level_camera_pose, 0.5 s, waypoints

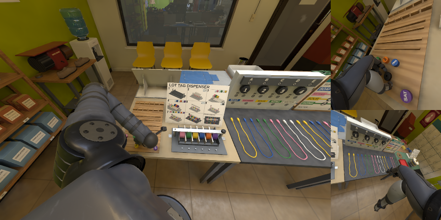R 524 175 71, 0 100 0, 72 0 69, 96, tips 15 -12 123, 21 106 124, 4 106 125, -13 107 122, -28 104 102. L -129 658 344, 0 100 0, 68 0 -74, 22, tips 15 -21 124, 15 -72 125, 6 -43 74, -10 -40 66, -21 -40 59. Base. Head 46 45. Camera 680, 0 71 70, 100 0 0
R631544268500600500572500569096t500500500i500500500m500500500r500500500l500500500 L468664336500600500568500426022t500500500i500500500m500500500r500500500l500500500 B500500500 E500500

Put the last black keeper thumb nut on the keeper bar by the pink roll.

L468665336500600500568500426006t500489500i500511500r500500499 E499500
